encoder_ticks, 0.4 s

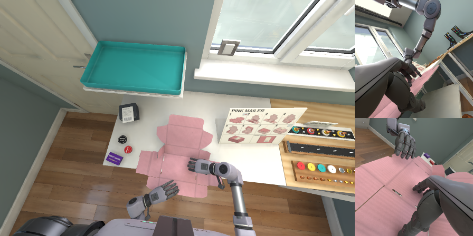R joints -25 12 100 -129 75 81, 211 -130 794, 2 3 -100, 2 100 3, 96, tips 16 -13 122, 26 103 125, 5 107 125, -16 106 122, -40 102 103. L joints -45 -5 72 -70 71 24, 73 16 799, 36 -65 -67, -33 58 -74, 61, tips 16 -8 124, 24 -84 125, 5 -84 125, -14 -85 122, -36 -85 109. Torso joints 637. Base. Head 7 69. Camera 216 7 1644, 36 4 -93, 12 -99 0
1758,2179,3180,581,2900,2973,96,16,-13,122,26,103,125,5,107,125,-16,106,122,-40,102,103,1533,1994,2866,1253,2859,2318,61,16,-8,124,24,-84,125,5,-84,125,-14,-85,122,-36,-85,109,637,0,0,2048,2127,2831

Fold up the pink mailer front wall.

1759,2176,3172,573,2897,2970,96,15,-11,122,26,107,124,5,106,127,-16,106,122,-40,103,103,1474,1989,3049,1205,2825,2443,48,15,-9,125,24,-85,125,5,-84,125,-15,-85,122,-36,-85,109,637,0,0,2048,2127,2831
